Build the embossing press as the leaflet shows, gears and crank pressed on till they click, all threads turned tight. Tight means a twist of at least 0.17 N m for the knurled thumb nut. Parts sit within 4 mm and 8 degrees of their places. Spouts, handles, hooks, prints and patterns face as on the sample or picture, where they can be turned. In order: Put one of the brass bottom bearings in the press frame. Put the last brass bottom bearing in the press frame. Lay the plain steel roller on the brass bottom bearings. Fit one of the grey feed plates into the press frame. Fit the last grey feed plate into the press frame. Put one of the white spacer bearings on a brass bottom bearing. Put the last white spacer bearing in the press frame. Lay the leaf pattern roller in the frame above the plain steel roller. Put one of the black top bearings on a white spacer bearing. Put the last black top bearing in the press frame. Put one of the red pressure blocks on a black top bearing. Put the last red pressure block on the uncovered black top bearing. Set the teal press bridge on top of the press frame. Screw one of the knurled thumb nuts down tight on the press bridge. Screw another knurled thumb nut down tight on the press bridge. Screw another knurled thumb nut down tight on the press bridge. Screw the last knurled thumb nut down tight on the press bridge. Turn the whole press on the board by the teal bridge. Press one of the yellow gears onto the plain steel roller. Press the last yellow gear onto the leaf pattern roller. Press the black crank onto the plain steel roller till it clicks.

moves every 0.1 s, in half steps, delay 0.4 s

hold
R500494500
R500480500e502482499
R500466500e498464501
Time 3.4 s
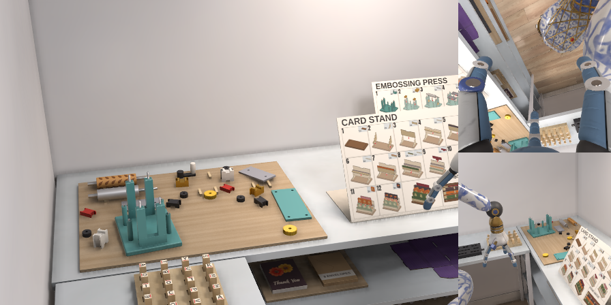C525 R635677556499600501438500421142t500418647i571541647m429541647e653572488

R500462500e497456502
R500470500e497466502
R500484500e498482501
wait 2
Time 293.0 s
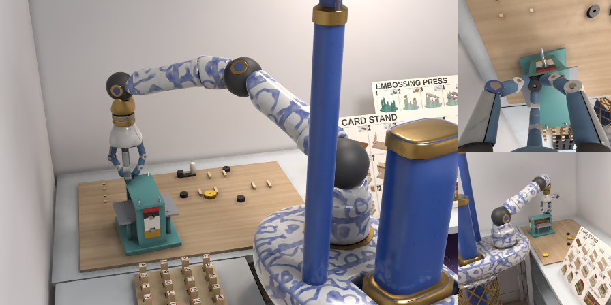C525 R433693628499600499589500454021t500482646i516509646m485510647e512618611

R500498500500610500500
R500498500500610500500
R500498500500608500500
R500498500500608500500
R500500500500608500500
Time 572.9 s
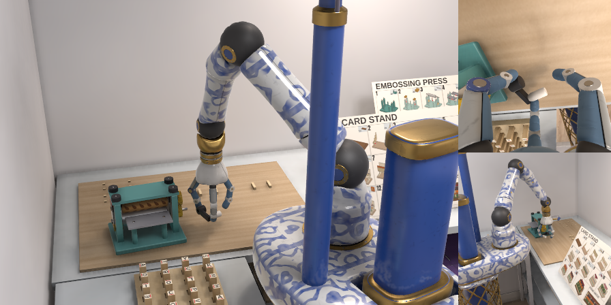C525 R490716623499600500593501464067t500460647i536521647m463521647e511589578

R506490530501446502500
R506488530500444500500
R506488530500444500500
R506490530500446500500
R506490530500446500500
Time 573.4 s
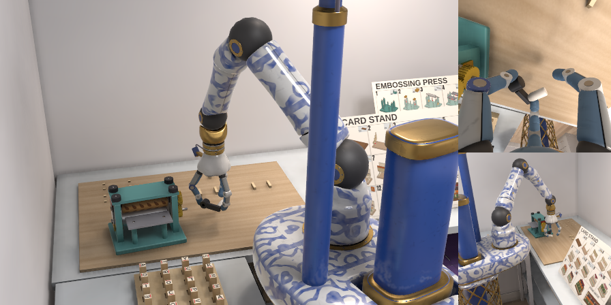C525 R492714631499600500599501516067t500460647i536521647m463521647e516588585

R505490528500444500500
R505490528501444502500
R505494525501444502500
R504496519500446500500
R503498515500446500500
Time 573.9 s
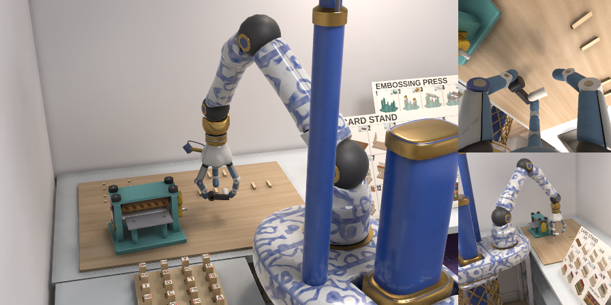C525 R493711639499600500577501564067t500460647i536521647m463521647e521588592

R503500515500444500500
R504500517500444500500
R503500515500446500500
R503500515500446500500
R503498515500444500500e523504523
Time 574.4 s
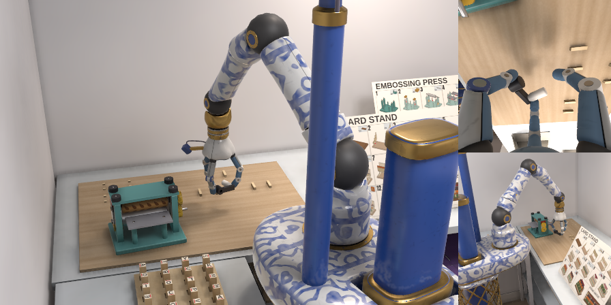C525 R494709646499600500533500594067t500460647i536521647m463521647e526589598

R504498512501444502500e524504520
R501500509501446502500
R501500504500446500500
R501500502500444500500
R500500500500444500500
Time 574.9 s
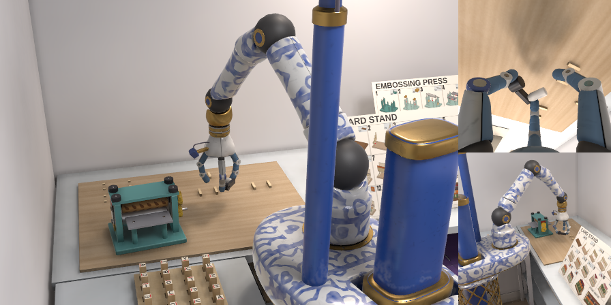C525 R495709650499600500480500598067t500460647i536521647m463521647e531590603

R500498500500444500500
R500498500500446500500
R500500500498446501500
R499500498496446505500
R498500497492452513500
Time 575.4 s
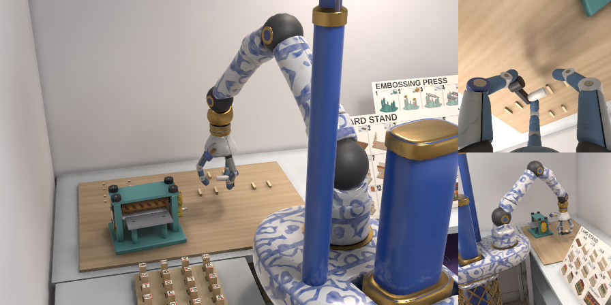C525 R495709651499600500433499574067t500460647i536521647m463521647e535591606

R495500493479470526500
R493500490468486534500
R490500490461496539500
R488500489461500542500
R488502489459502543500
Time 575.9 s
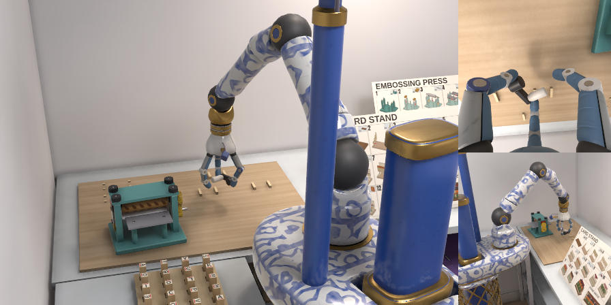C525 R495709651495600496406496533067t500460647i536521647m463521647e541592611

R488504489458502541500
R486510487459500543500
R485518486459500543500
R486520483460502540500
R487522485463502538500
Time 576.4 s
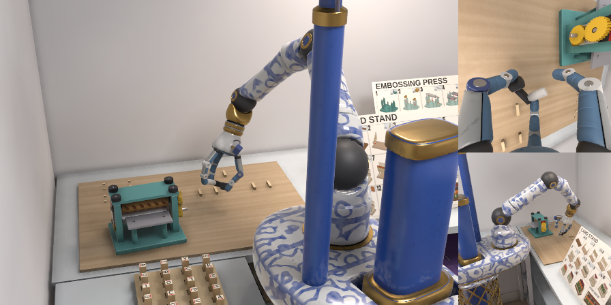C525 R491709647462585464409473532067t500460647i536521647m463521647e561606625

R488526486470500530500
R490528490479500522500
R494528495486500512500
R499524498
R499522498
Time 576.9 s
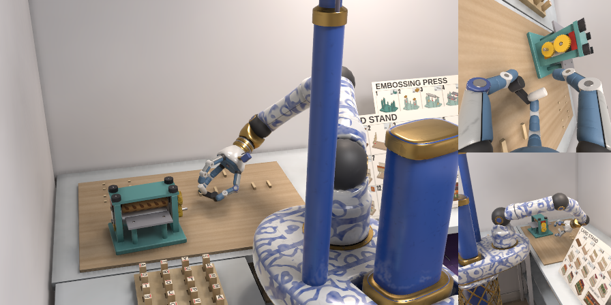C525 R486712642437547438423455545067t500460647i536521647m463521647e573634636

R500518500
R500512500
hold
hold
hold
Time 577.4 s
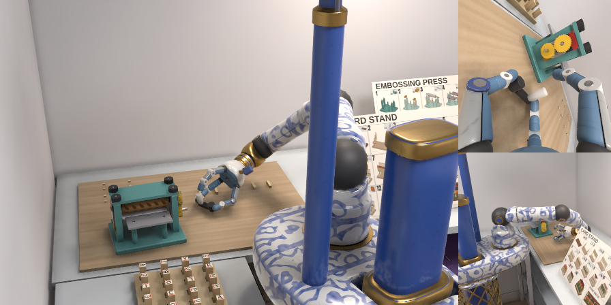C525 R485719641433533434428453550067t500460647i536521647m463521647e573648637

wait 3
Rt500485500m490506500
Rt500483500m489506500
Rt500482500m489507500
Rt500490499
Rt500500499m499501499
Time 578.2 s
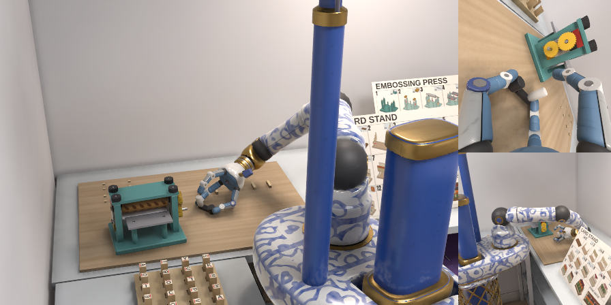C525 R485721641433533434428453550067t500460647i536521647m463521647e572649637

Rt500505500m502499499
Rt500506500
hold
Rm501500500
hold
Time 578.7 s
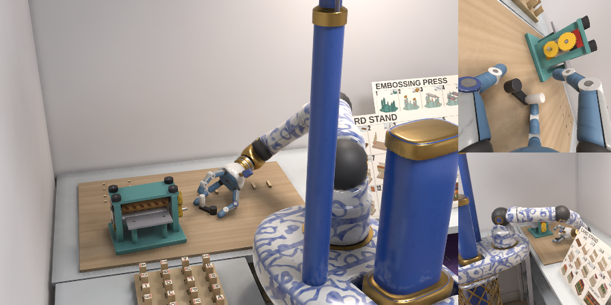C525 R485721641433533434428453550088t500442646i536521647m452527647e572649637

hold
R505484504
R508466509
R515448514
R517438517
R515446514
R511462509
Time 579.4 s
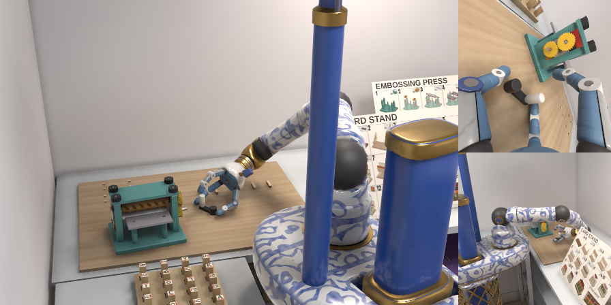C525 R485719641433533434428453550082t500447646i536521647m454526647e573648637

R505480504
R501490502
hold
hold
hold
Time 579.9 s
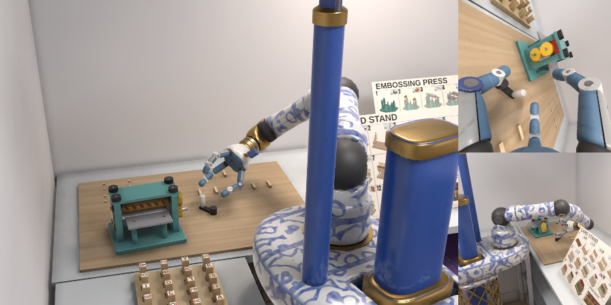C525 R489706645433534434428453550082t500447646i536521647m454526647e576639636

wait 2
R506486505t500506500i495497500m505497500
R512476511503502498500t500512500i490494500m510494500e514482495
R509480506513506486500t500512500i490494500m510494500e516452489
R505490497523512474500t500512500i490494500m510494500
R501496487531516464500t500512500i496497500m511494500
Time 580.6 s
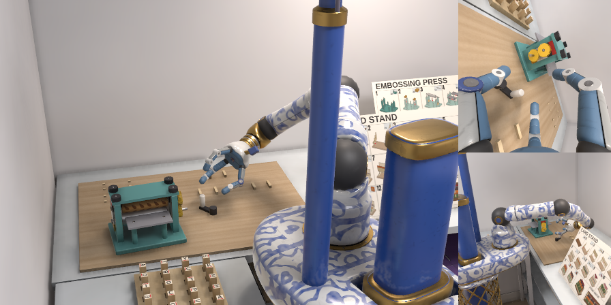C525 R489705645433533434428453550082t500447646i536521647m454526647e576638636

R499500484535518456500t500512500i496497500m511494500
R496502483536518453500t500511500m511494500
R495504482533520453500t500505499i491495498m507496498
R495504482532520451500t500518492i476486487m523487488
R495504482531518450500t500501500i498499500m502499500
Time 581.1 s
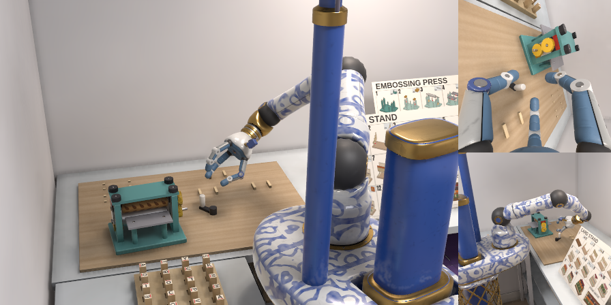C525 R491702645435554446424458549052t500464647i524514647m467519647e579621632

R493504483528518449500t500511496i489494494m514492494
R491504484525520449500t500493504i513508506m491505505
R493504486523518452500
R494504487518514459500
R495514493512510472500t500497501m495503502
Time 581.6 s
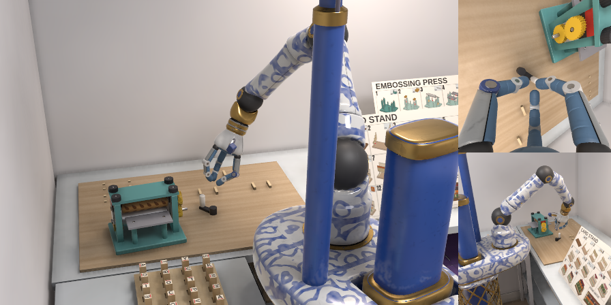C525 R490704641462590479419478554012t500482642i508504641m488507641e560592616

R499524498507504485500m498501501
R502518499
R499508498
hold
hold
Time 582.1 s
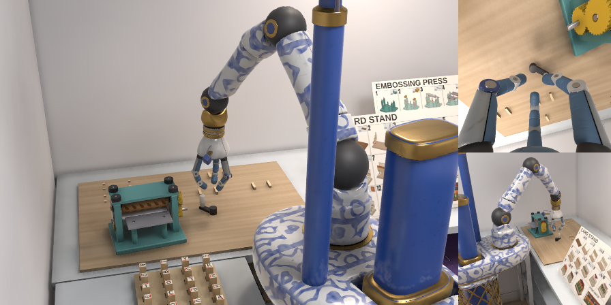C525 R490707638496600499423497564032t500476646i520512646m479512646e535586601

hold
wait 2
R502512499500502500500
R503526501
R501538502499502498500
R500544500499502498500
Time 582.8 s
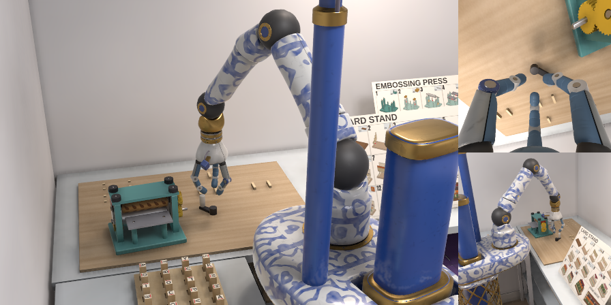C525 R490709638499600500423499564033t500475646i521512646m478512647e532587601

R500544500500502500500
R500540500
R500534500
R500526500
R500516500
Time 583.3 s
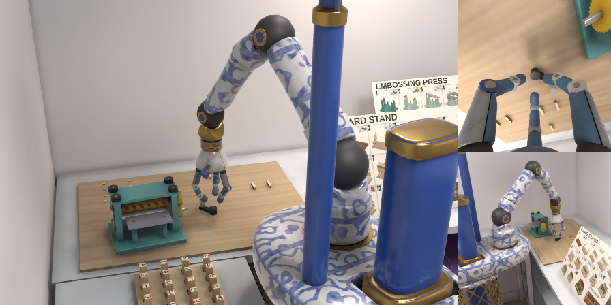C525 R490717638500600500424500565033t500475646i521512646m478512647e529592604

hold
hold
R500500500
hold
hold
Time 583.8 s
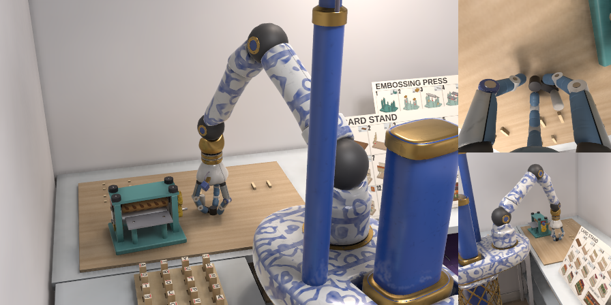C525 R490725638499600500424500565033t500475646i521512646m478512647e526597607

hold
Rt500505500i496498500m504498500
hold
Ri496498500m504498500
Rt500505500i496498500m504497500
Ri496498500m504497500
Rt500505500i496497500m504497500
Rt500505500i496497500m505498500
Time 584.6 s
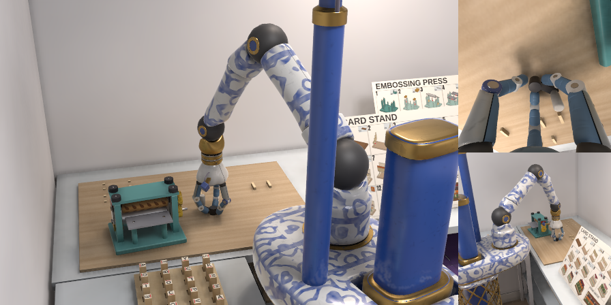C525 R490726638499600500424500565026t500479646i518511646m481511647e526597607

Rt500503499i495497498m505498498
Rt500509495i487493492m513493492
Rt500515491i480488486m520488486
Rt500516491i479488486m521488486
Ri480489487
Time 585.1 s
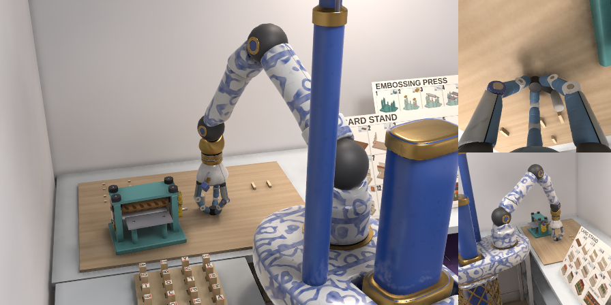C525 R490725638499600500424500565018t500484647i515509647m485509648e526597607

hold
hold
R500486500499502498500m520488487
R499474498495508496500
R497478495485522493500
R495488493476534487500
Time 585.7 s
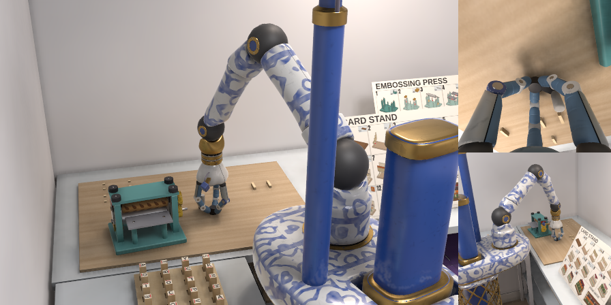C525 R490726638499600500424500565015t500485646i514507646m486508646e526597607

R495494493471542483500
R494496492468548481500
R494496492465550481500
R495496493465550481500
R495496493464550483500
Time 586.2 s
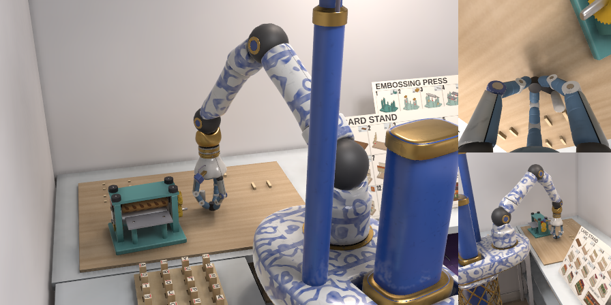C525 R489721637504599489435511576015t500485646i514507646m486508646e526598608

R496496491464550486500
R498496489463550492500
R499496491463552496500
R500498493462552502500
R500498490461550507500i480490488
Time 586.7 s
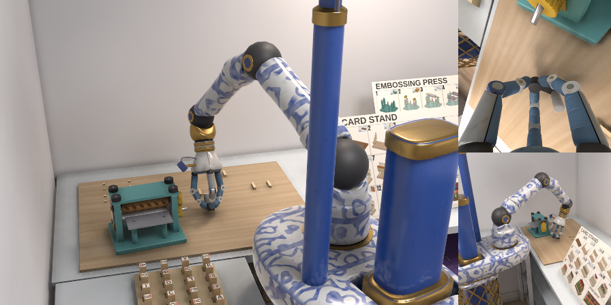C525 R488720634508589454480546586015t500485646i513508646m486508646e524611616

R502498489462550512500
R501498487464552515500
R501498487468552520500
R501496487471550525500
R501498484473550528500
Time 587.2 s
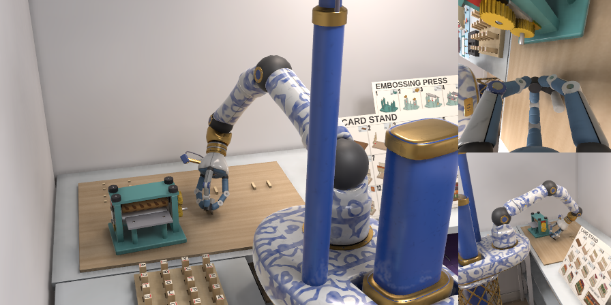C525 R486718631481567428519575564015t500485646i513507646m486508646e533622626

R501498484474552530500
R501498484476552531500
R500498483476550531500
R500500483478546528500
R499500484482540523500
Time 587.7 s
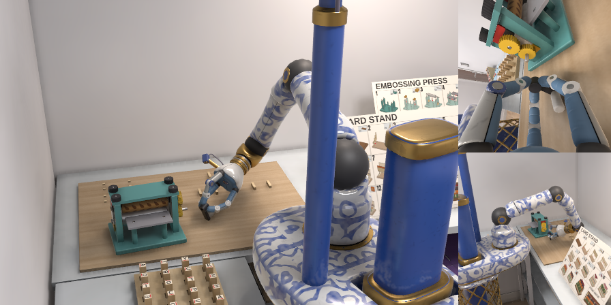C525 R485717628436536432524593527015t500485646i513508646m486508646e552627633

R487498485489526515500
R479498488494512509500
R483500493
R492500496
R498500497500500500500
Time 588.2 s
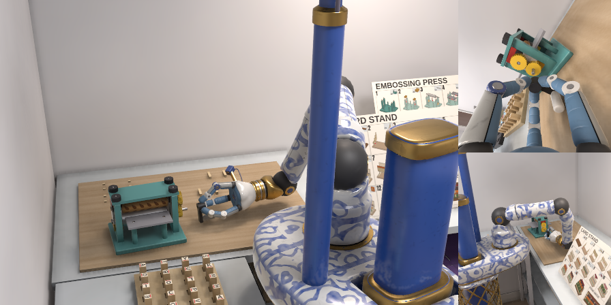C525 R484715625407503464504600499015t500485646i513508646m486508646e574639636

hold
hold
hold
hold
R491500497501502502500
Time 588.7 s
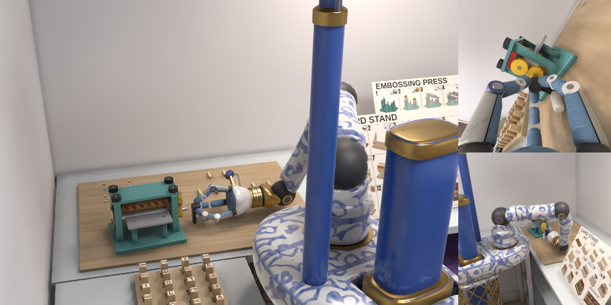C525 R481715623405499469500600496015t500485646i513508646m486508646e575643636

R481500494502504506500
R478500493502504503500
R484500494
R489498495
hold
hold
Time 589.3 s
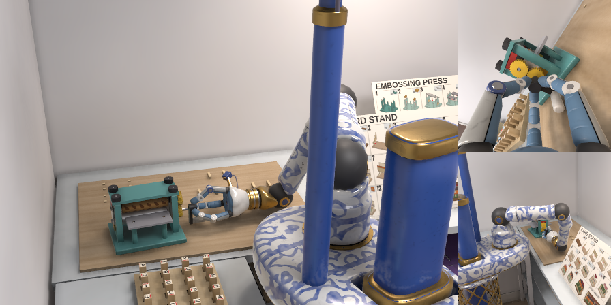C525 R478715622404497471497600497015t500485646i513508646m486508646e575644637

R502500499
R508500502
R507498503
R502498503
R497498502
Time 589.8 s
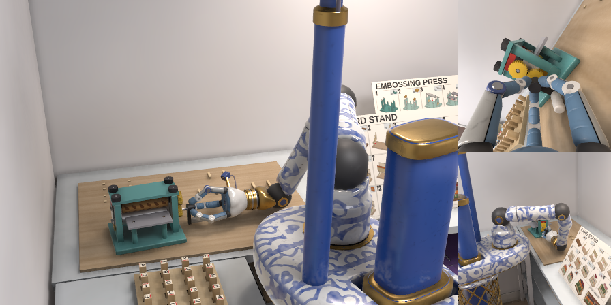C525 R477715622404497471498600497015t500485646i513508646m486507646e575645637

R492498498
R491500497
R491500497
hold
R492500496
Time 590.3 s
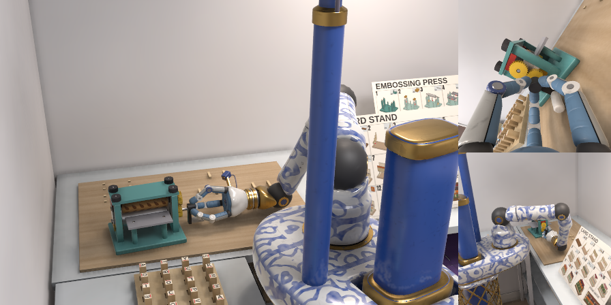C525 R477715622404497471498600497015t500485646i513508646m486507646e575644637

hold
Ri480491488m520490488
R495498496
R502498499
R507500500
R507502500
R505502497
R499502496
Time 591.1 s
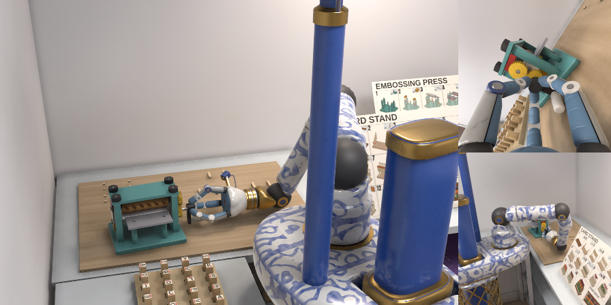C525 R477715622404497471498600497015t500485646i513508646m486508645e575644637

R493500497
R491498497
R491500497
R491500497
hold
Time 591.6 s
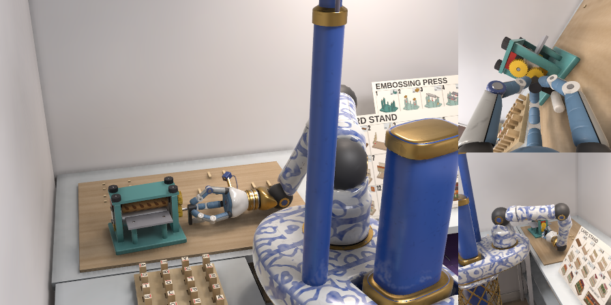C525 R478715621404497471498600497015t500485646i513508646m486508646e575645637

hold
R491500497
R481500494
R487500495
hold
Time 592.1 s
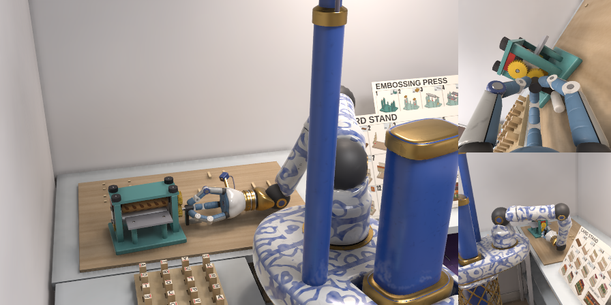C525 R476715621404497471498600497015t500485646i513508646m486508646e574645637

hold
R493500497
R488500496498498501500
hold
R492500496
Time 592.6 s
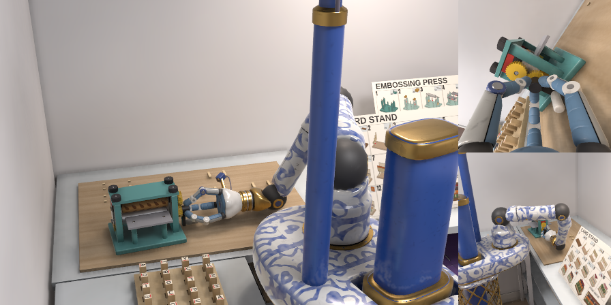C525 R474715620404497471498600497015t500485646i513508646m486508646e573646637

hold
hold
Rt500498499i498500498m502499498
Rt500494498i504503499m496503499
Rt500494498i504503499m496503499
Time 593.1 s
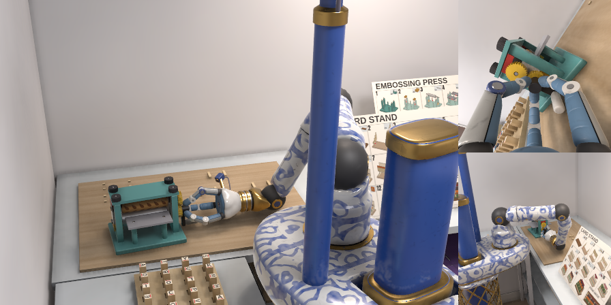C525 R473715620405496470497600496015t500485646i513508645m486508646e572646637

Rt500494498i504503499m496503499
Rt500495501i505503499m494503500
Rt500497502i507504501m493503501
Rt500499503i504502502m496502502
Rt500500503i501500502m499501502
Rt500500503m501500501
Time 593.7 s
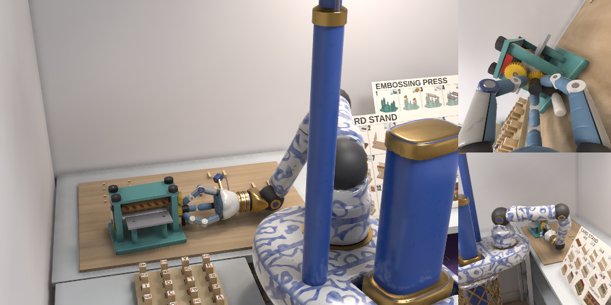C525 R472715619405496470497600496026t500478643i518511644m482510644e571646637

Rt500500503
Rt500499502
Rt500498500
R501500502t500495498
R516500506
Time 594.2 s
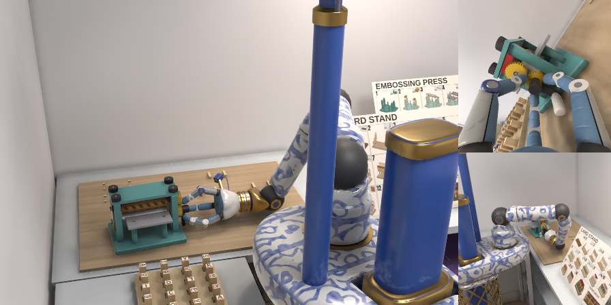C525 R472715619405496470497600496033t500478647i522512646m478513646e572646637

R530498511t500498498
R523498508t500501500
R508500502i500500501
hold
R500500500m501500501
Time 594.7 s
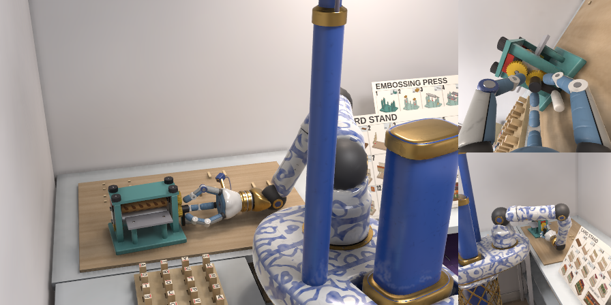C525 R475715620405496470497600496035t500474646i521512646m478512646e572646637

Rt500504502i496498501m504498501
hold
Rt500504502
Rt500506501i496498501m504498501
Rt500507500
Rt500508498i496498500m504498500
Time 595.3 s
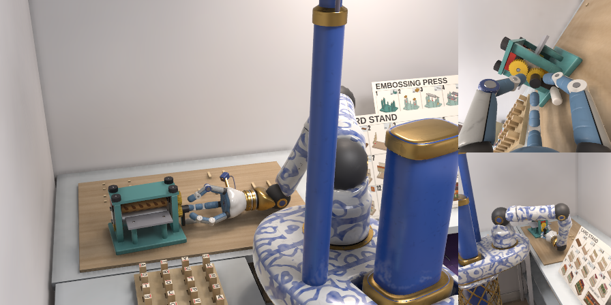C525 R477715621405496470497600496033t500476647i521512647m479512647e574645637

Rt500507498i495497499m504498500
Ri495497499m504497500
Rt500504499i495497499m504497500
Rt500505498i495497499m505497499
Rt500506498i494497498m506497498
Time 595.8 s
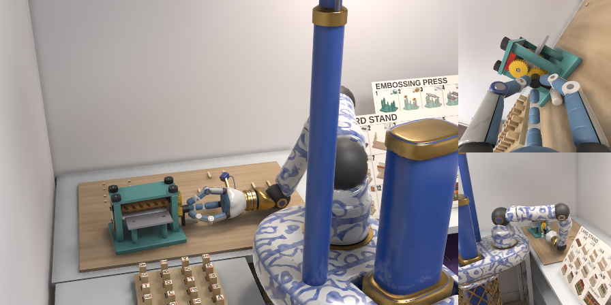C525 R477715621405496470497600496018t500485648i516509648m484509648e574645637

Ri494496497
Rt500502499i493496497m505497498
Rt500501499i492496496
R493498497t500498500
R491498497
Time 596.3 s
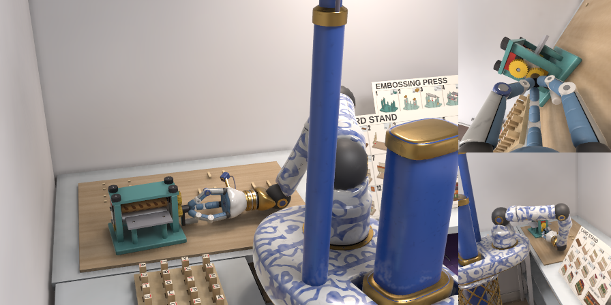C525 R477715621405496470497600496008t500492647i511506648m487507649e574645637

R487500495
R484500494t500499501i497499499
R481502494i496500499m503500499
R479502490t500500501
R476504490t500501501m503500499
R473506489
R470508489
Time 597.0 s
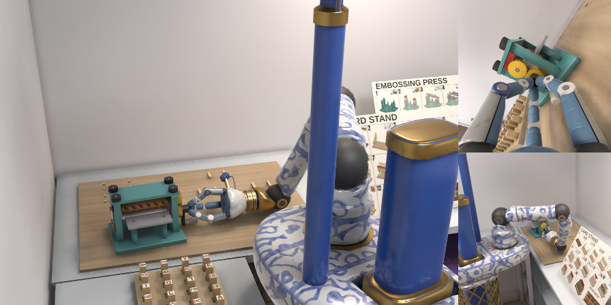C525 R477716621405497470498600497008t500490646i510505647m487505648e574645637

R466508487
R464508486
R464510486
R461508486t500501500m503500499
R458508485i496500499
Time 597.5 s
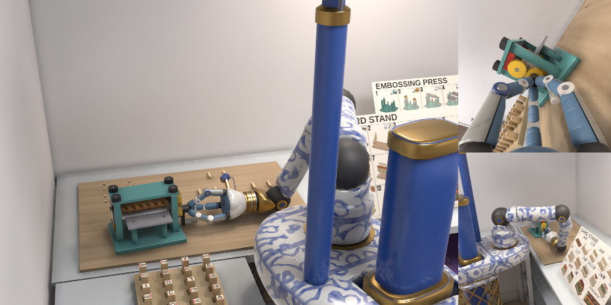C525 R477716621405495471496600496008t500489647i510504647m487505647e574647637

R457508484
Ri498501500
R456506482m503500500
R463506485
hold
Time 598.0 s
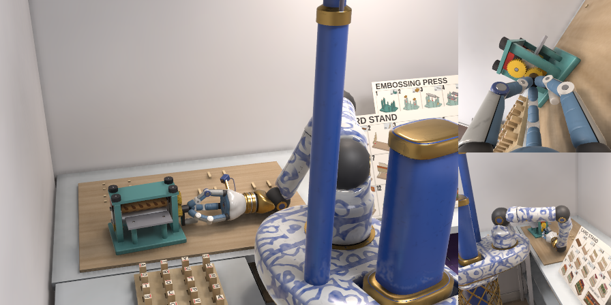C525 R477716621405494471495600496008t500488647i510503647m487504647e574648637

hold
R469506487
R466508487i498501500m503500499
R466508487t500502500
R464508486
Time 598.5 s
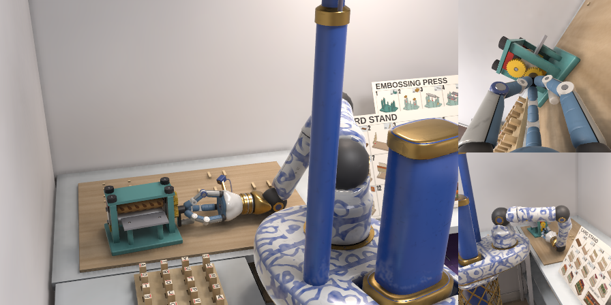C525 R474717620405494471495600496008t500487647i510502647m488503647e572649637

Rm503500499
Rm503500499
hold
hold
R473502489
